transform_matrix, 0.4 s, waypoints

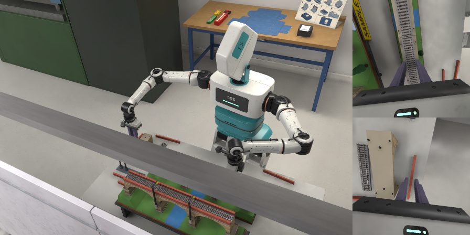R 450 -526 45, 0 0 -100, 16 -99 0, 21. L 490 222 178, 0 0 -100, -99 -16 0, 35. Base. Camera 1363 680 1444, -57 -51 -64, -62 78 -8
right matrix: 0.986 0.164 -0.002 0.450 0.164 -0.986 0.000 -0.526 -0.002 0.000 -1.000 0.045; gripper: 0.021
left matrix: 0.165 -0.986 -0.001 0.490 -0.986 -0.165 -0.003 0.222 0.003 0.001 -1.000 0.178; gripper: 0.035
base: 0.000 0.000 0.000

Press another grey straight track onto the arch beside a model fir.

right matrix: 0.985 0.174 0.002 0.450 0.174 -0.985 -0.001 -0.526 0.002 0.001 -1.000 0.045
left matrix: 0.174 -0.985 -0.002 0.490 -0.985 -0.174 -0.006 0.223 0.006 0.003 -1.000 0.169; gripper: 0.026
base: 0.000 0.000 0.001
